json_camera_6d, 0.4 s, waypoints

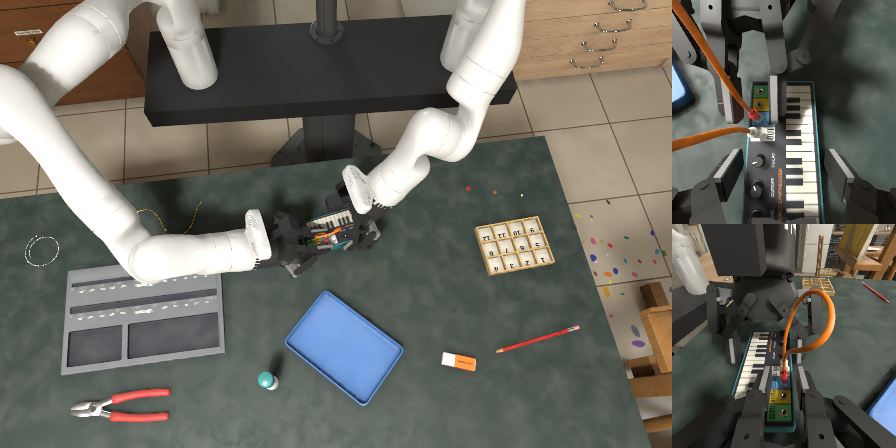R -35 33 948, 83 -8 55, 32 88 -35, 27. L 14 3 988, -48 46 74, -31 -89 34, 84. Camera 1744, 1 -37 -93
{"right": {"position": [-0.035, 0.033, 0.948], "rotation": [0.455, -0.462, -0.761, 0.316, 0.883, -0.348], "gripper": 0.027}, "left": {"position": [0.014, 0.003, 0.988], "rotation": [-0.818, 0.065, -0.572, -0.312, -0.885, 0.345], "gripper": 0.084}}

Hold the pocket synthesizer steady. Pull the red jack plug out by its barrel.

{"right": {"position": [-0.035, 0.033, 0.948], "rotation": [0.455, -0.462, -0.761, 0.315, 0.883, -0.348], "gripper": 0.000}, "left": {"position": [0.014, 0.003, 0.988], "rotation": [-0.818, 0.066, -0.572, -0.312, -0.885, 0.345], "gripper": 0.059}}
